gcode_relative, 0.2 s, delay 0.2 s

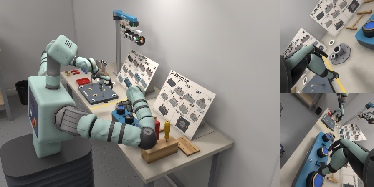R 427 -59 971, 0 -1 -100, 27 96 -1, 27, tips 13 12 92, 13 68 94, 5 36 62. L 442 300 970, 0 1 -100, -100 9 0, 40, tips 13 -3 105, 13 -75 105, 6 -37 62. Base. Camera -151 -1180 1746, 44 77 -46, 87 -49 1

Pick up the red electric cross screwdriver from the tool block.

T1 G91 G1 X0.0 Y0.0 Z0.0 A0.0 B0.0 C0.0 S41.1
T1 M100 (thumb) -0.2 -2.0 0.8
T1 M100 (index) 0.0 2.5 0.0
T1 M100 (middle) -0.2 0.4 2.8
T2 G91 G1 X0.0 Y0.0 Z0.0 A0.0 B0.0 C0.0 S39.7
